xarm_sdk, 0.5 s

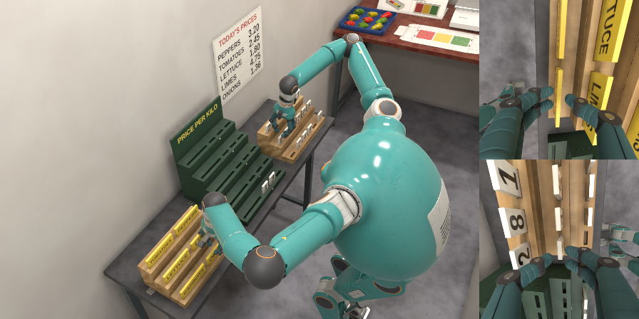R 447 -187 137, 14 0 -99, -99 1 -14, 18, tips 0 -18 146, 12 17 146, -12 17 146. L 390 390 96, 15 0 -99, 99 -1 15, 17, tips 0 18 145, 12 -16 147, -12 -16 147. Base. Camera -150 945 1191, 43 -59 -68, -85 -53 -7
right.set_servo_cartesian([446.8, -186.6, 137.3, -171.8, -0.1, -90.5])
right.set_gripper_position(119)
right.move_thumb(0.0, -18.1, 145.7)
right.move_index(11.5, 16.8, 146.4)
right.move_middle(-11.5, 16.6, 146.4)
left.set_servo_cartesian([389.8, 390.4, 96.1, 171.2, 0.2, 89.6])
left.set_gripper_position(114)
left.move_thumb(0.0, 17.5, 145.2)
left.move_index(11.5, -16.5, 146.8)
left.move_middle(-11.5, -16.5, 146.8)
base.move(0.0, 0.0, 0.0)

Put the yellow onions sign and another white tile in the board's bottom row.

right.set_servo_cartesian([448.8, -190.0, 130.8, -171.3, -0.4, -90.5])
right.set_gripper_position(108)
right.move_thumb(0.0, -15.1, 145.8)
right.move_index(11.5, 14.9, 146.3)
right.move_middle(-11.5, 14.2, 146.4)
left.set_servo_cartesian([391.0, 390.4, 93.4, 171.2, 0.2, 89.6])
left.set_gripper_position(107)
left.move_thumb(0.0, 15.7, 145.3)
left.move_index(11.5, -13.6, 146.9)
left.move_middle(-11.5, -13.6, 146.9)
base.move(-0.2, 0.2, 0.0)
